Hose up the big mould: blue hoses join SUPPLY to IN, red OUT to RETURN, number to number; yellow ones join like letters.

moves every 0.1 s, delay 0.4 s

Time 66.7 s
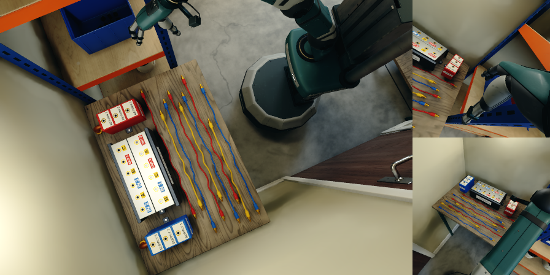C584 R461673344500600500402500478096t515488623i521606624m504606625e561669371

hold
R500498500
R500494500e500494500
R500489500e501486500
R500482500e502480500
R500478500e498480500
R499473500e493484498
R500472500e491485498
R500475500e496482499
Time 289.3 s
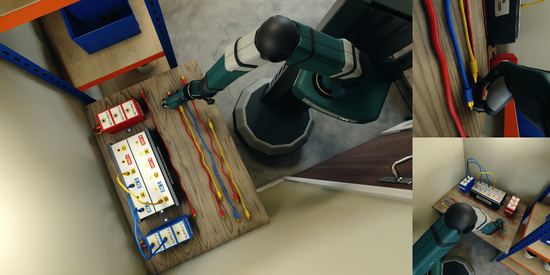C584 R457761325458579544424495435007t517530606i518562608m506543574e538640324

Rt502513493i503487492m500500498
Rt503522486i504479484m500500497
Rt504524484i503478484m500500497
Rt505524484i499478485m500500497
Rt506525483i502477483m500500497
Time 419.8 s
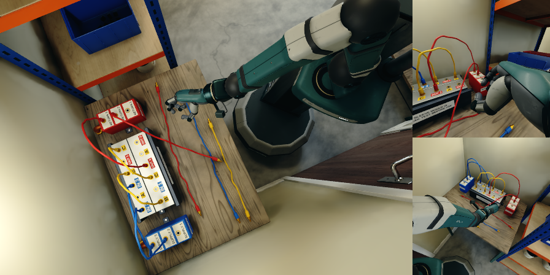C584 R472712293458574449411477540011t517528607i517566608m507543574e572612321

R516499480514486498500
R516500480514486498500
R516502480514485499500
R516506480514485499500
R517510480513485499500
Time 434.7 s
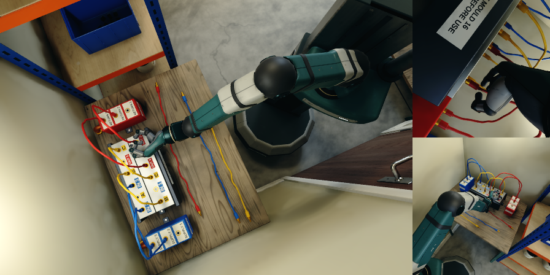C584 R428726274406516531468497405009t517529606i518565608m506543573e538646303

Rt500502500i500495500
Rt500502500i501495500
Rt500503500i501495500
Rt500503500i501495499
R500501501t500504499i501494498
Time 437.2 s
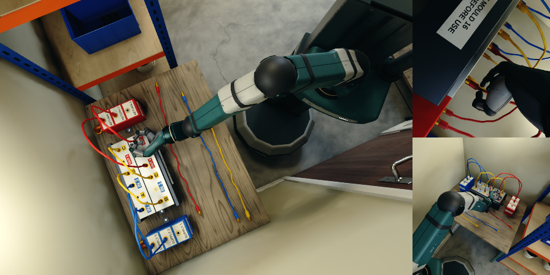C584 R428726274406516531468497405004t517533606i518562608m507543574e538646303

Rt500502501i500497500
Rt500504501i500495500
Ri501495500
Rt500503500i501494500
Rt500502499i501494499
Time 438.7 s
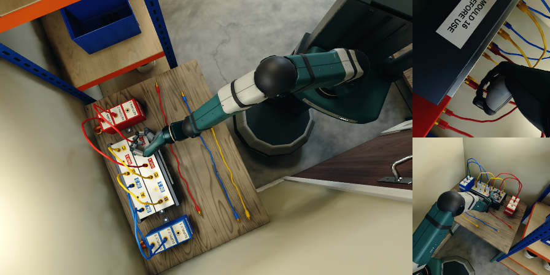C584 R427725274406516531468497405000t518537606i519553608m507543571e538646303

Rt504528478i507474476m500500497
R499501501i507474477m500500497
R498502501t504527479m500500497
R498504501m500501498
R499506500m500501498
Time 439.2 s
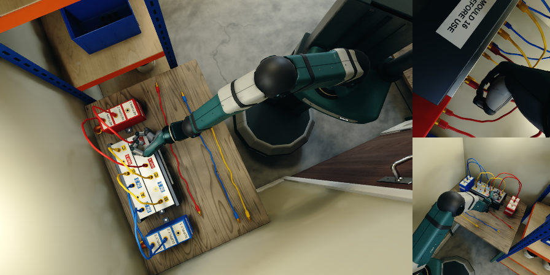C584 R427725274406516531468496405000t519538605i519553607m507544567e538646304

R500512500i507473476
R500517500m500501499
R499521500
R500524500
R500524500
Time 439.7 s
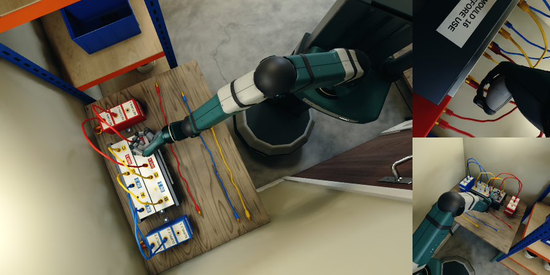C584 R427726274406515531468496405000t519539605i519553607m507544563e538647304

hold
R500521500501500498500
hold
hold
hold
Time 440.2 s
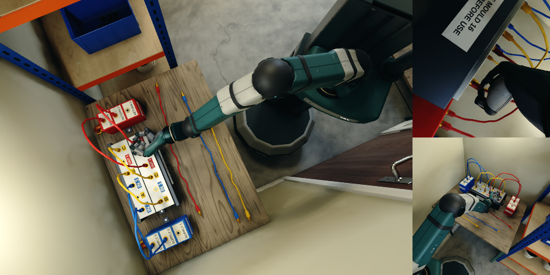C584 R427728274406515531468495405000t516539605i519554608m507545562e536649303

hold
R500515501t507526480
R500509501t505519488i505480484m500499503
R500504501t503504497i501497495m500498507
R500500501t502491501i499510499m499500508
Rt502488502i498512500m499500509
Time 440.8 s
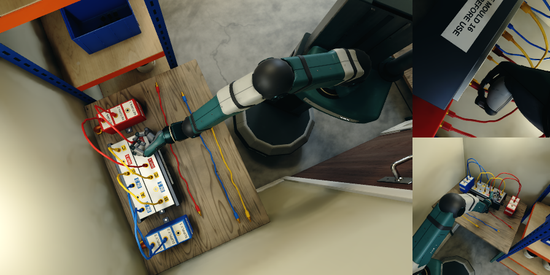C584 R427728274406515531468494405000t515539605i519554608m507545562e536649303

R501499500t502487503i498512500
R505495498t500494501i499506501
R511491497500499501500t500499500i500501500
R523487499
R533484503500499500500t500501500i500498500
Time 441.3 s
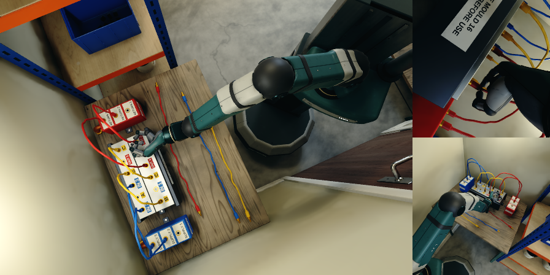C584 R427728274406517531468496405004t517533605i518561607m506544571e537647303

R542482509500499500500t500501500i500499500
R545483515500500499500
R542485524498502496500
R535488531495504492500
R520493536493507489500
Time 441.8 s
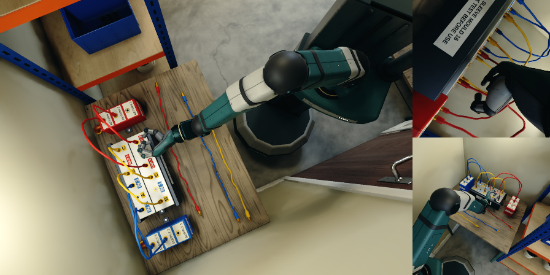C584 R436723274406516529470496405012t517528607i517566608m506544574e542640304

R505498537492509487500
R495502535492510486500
R491503534491510486500
R490505533491511487500
R489507533491511487500
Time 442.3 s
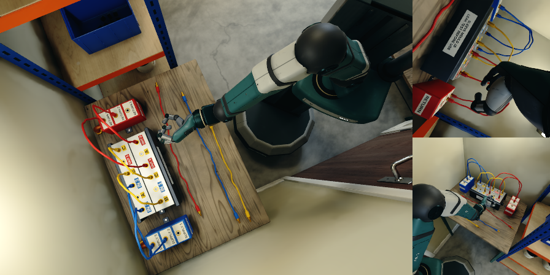C584 R455716286409527532465494407012t517528607i517566608m506544574e555624310

R489509532491511488500
R489511532491511488500
R490513532491511488500
R490515532491512488500
R490518531491512489500
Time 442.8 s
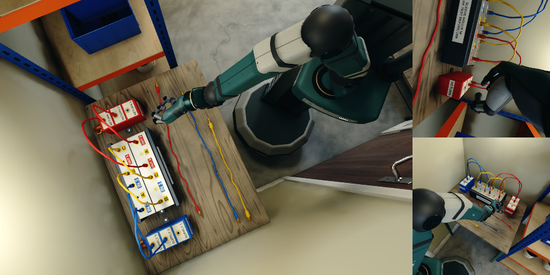C584 R451720305428555542445490417012t517528607i517566608m506544574e557621318

R489520531491512490500
R490526531491512490500
R490531530492512490500
R492534523494509492500
R494534515496506495500
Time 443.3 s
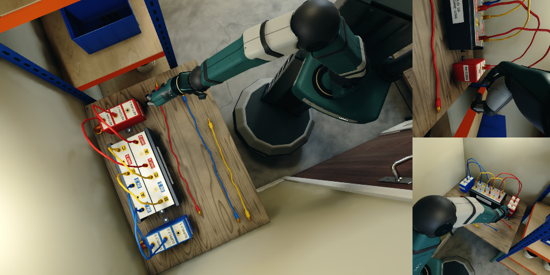C584 R447727320449574544428491431012t517528607i517566608m506544574e553624323

R498529507498503498500
R499521503
R500511501
hold
hold
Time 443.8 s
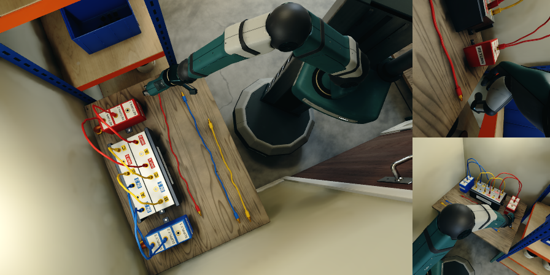C584 R443745333470586542416496447012t517528607i517566608m506544574e543634328

hold
R500507499
R499514500
R499519500
R499521500
R499519500
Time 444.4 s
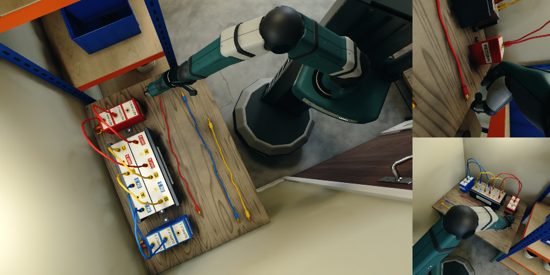C584 R443749333469586542415496447012t517528607i517566608m506544574e540637329

R499516500
R499511500
R500507500
R500503500
hold
